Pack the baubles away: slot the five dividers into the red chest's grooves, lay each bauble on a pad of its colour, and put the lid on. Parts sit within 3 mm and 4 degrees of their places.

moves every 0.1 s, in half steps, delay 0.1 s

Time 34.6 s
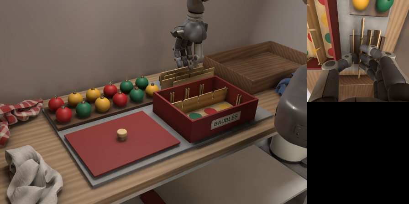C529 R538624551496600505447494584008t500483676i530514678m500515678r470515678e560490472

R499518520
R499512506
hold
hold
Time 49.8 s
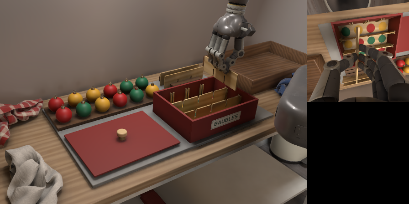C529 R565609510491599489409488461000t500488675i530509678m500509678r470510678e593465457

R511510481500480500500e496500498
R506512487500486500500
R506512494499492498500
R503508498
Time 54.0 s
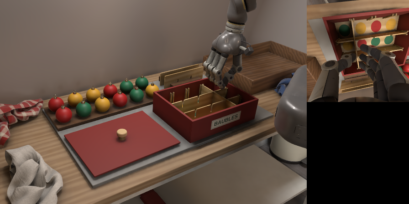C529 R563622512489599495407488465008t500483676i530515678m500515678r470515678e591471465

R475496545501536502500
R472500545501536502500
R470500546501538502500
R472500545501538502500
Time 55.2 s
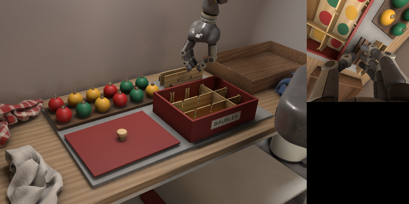C529 R544622543486599507414485549008t500483676i530515678m500515678r470515678e572482471

R472502545503538501500
R472504545503536501500
R471506543503534501500
R474510541503534501500
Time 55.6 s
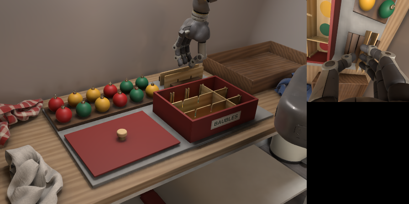C529 R538622553489599511432484571008t500483676i530515678m500515678r470515678e564488473

R479518533503528501500
R484526523501520502500
R494526513501510502500
R498520504
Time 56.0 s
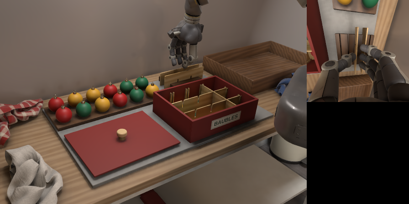C529 R534627560491599514447483583008t500483676i530515678m500515678r470515678e557495475

R500510500
hold
hold
hold
R499510498
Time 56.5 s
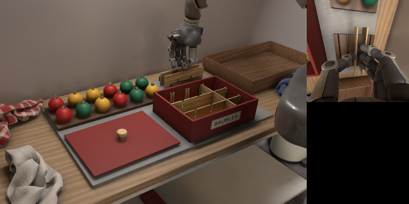C529 R534629560490598514447483583008t500483676i530515678m500515678r470515678e556497476

R499522498
R500528500
R501528502
R500524500
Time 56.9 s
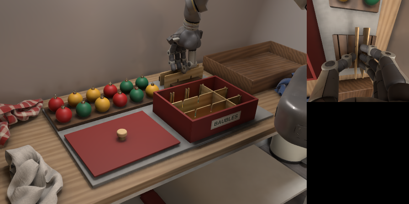C529 R534633560490599514447483583008t500483676i530515678m500515678r470515678e556499477

R500518500
hold
R500502500
hold
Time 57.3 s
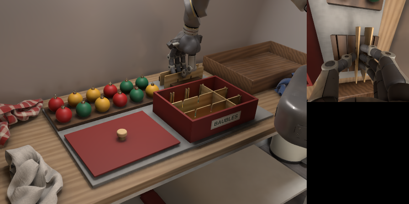C529 R534637560490598514447483583008t500483676i530515678m500515678r470515678e556501479

hold
Rt500504500i500496500m500496500r500496500
Rt500505500i500495500m500495500r500495500
Ri500495500m500495500r500495500
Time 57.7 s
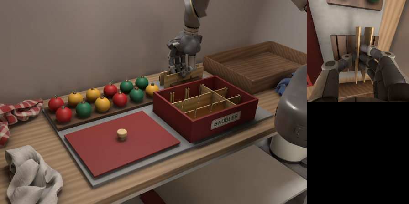C529 R534637560490598514447483583006t500484676i530513678m500513678r470513678e556501479

Rt500505500i500495500m500495500r500495500
Rt500505498i500498499m500497499r500497499
Rt500515493i500493496m500493496r500493496
Rt500524487i500488494m500488494r500488494
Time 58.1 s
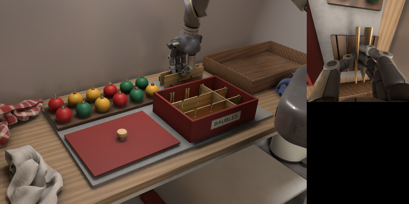C529 R534637560490598515447483583000t500487676i530510678m500510679r470510679e556501479

Rt500525486i500487494m500487494r500487494
Rt500525486i500486494m500486494r500486494
hold
R500498500
R500492500496500498500
R500480500492500495500
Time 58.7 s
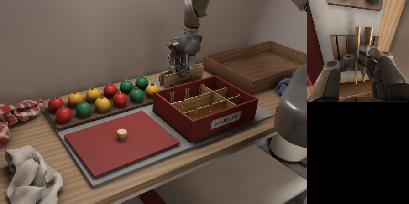C529 R534637560491599514447483583000t500488675i530509677m500509678r470509678e556501479

R498450501494500494500
R500420500
R502400496497498499500
R503400491497494499500
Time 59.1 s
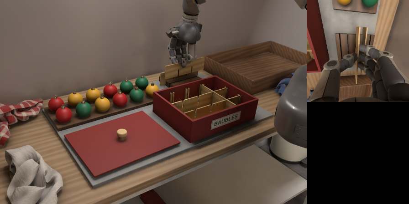C529 R534624560493599511446487583000t500488675i530509677m500509678r470509678e555497476

R508424476500482500500e520448465
R514456455498468501500e527452468
R517478446497462499500e532458477
R517488449497462499500e533464481
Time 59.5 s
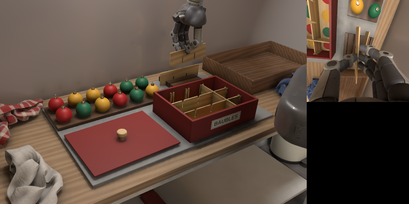C529 R536609553491599509432487573000t500488675i530509677m500509678r470509678e561486468

R515494450498464501500
R516498447498464501500
R517500449497462499500
R517500449497462499500
